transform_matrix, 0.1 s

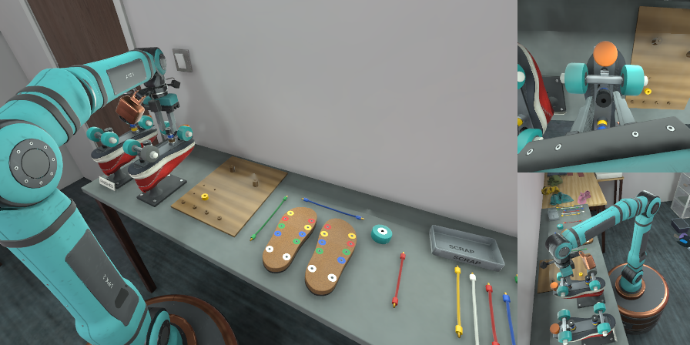R 566 172 1022, 0 0 -100, 10 -99 0, 34. Camera -88 -463 1413, 74 33 -59, 37 -93 -5
matrix: 0.995 0.101 -0.002 0.566 0.101 -0.995 0.000 0.172 -0.002 0.000 -1.000 1.022; gripper: 0.034

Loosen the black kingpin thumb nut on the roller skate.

matrix: 1.000 0.018 -0.003 0.566 0.018 -1.000 -0.001 0.172 -0.003 0.000 -1.000 1.022; gripper: 0.039
